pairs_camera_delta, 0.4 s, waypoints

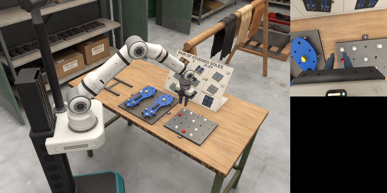R 242 42 1563, 0 80 60, 76 39 -52, 27. Base. Camera 1022, 0 -80 -59

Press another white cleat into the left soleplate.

position x=+12 y=+17 z=+4 rotation rx=-0.1 ry=+0.2 rz=-0.2 | base forward=+0 left=+0 turn_left=+0.0
